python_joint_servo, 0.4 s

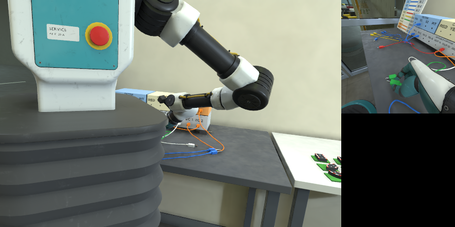R joints -31 54 118 66 -32 17, 325 -296 56, -3 52 -85, 100 6 0, 4, tips 17 33 124, 17 58 126, 7 45 62, -10 43 56, -22 42 51. Torso joints 417. Base. Camera -564 31 395, 88 -42 -23, -42 -91 6
arm.servo_j([-0.546, 0.950, 2.053, 1.158, -0.565, 0.301])
arm.gripper.move(0.004)
arm.move_thumb(0.017, 0.033, 0.124)
arm.move_index(0.017, 0.058, 0.126)
arm.move_middle(0.007, 0.045, 0.062)
arm.move_ring(-0.010, 0.043, 0.056)
arm.move_little(-0.022, 0.042, 0.051)
torso.move(0.417)
base.move(0.000, 0.000, 0.000)

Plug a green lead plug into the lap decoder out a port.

arm.servo_j([-0.567, 0.733, 2.117, 0.425, -0.655, 0.975])
arm.gripper.move(0.000)
arm.move_thumb(0.019, 0.054, 0.117)
arm.move_index(0.020, 0.036, 0.117)
arm.move_middle(0.007, 0.045, 0.063)
arm.move_ring(-0.011, 0.043, 0.056)
arm.move_little(-0.021, 0.042, 0.051)
